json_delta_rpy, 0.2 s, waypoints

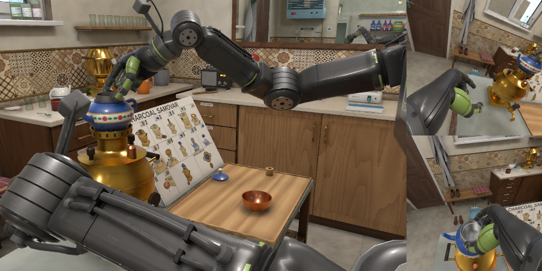R 702 -7 1139, 38 52 -77, 81 -59 0, 36, tips 14 12 124, 15 81 125, 6 45 63, -10 43 56, -22 42 51. L 592 296 1035, 7 -81 -58, -100 -9 0, 24, tips 15 -20 124, 15 -74 125, 7 -44 74, -10 -40 66, -22 -39 59. Base. Camera 250 688 1279, 30 -91 -28, -95 -32 0

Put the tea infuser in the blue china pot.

{"right": {"position": {"x": 0.4, "y": -0.1, "z": 0.0}, "rotation": {"roll": 0.5, "pitch": 0.5, "yaw": -0.5}, "grip": 0.42, "thumb": {"thumb_x": 0.3, "thumb_y": -3.5, "thumb_z": 0.0}, "index": {"index_x": -0.1, "index_y": 3.4, "index_z": 0.1}, "middle": {"middle_x": 0.0, "middle_y": 0.0, "middle_z": -0.1}, "ring": {"ring_x": -0.2, "ring_y": 0.4, "ring_z": -0.2}, "little": {"little_x": 0.3, "little_y": -0.4, "little_z": 0.8}}, "left": {"position": {"x": 0.3, "y": 0.8, "z": -0.5}, "rotation": {"roll": 0.2, "pitch": 0.0, "yaw": 0.3}, "grip": 0.26, "thumb": {"thumb_x": -0.3, "thumb_y": 0.9, "thumb_z": -0.1}, "index": {"index_x": -0.3, "index_y": 0.0, "index_z": -0.3}, "middle": {"middle_x": 0.0, "middle_y": 0.0, "middle_z": 0.1}, "ring": {"ring_x": 0.0, "ring_y": 0.0, "ring_z": -0.2}, "little": {"little_x": 0.1, "little_y": 0.0, "little_z": 0.0}}}
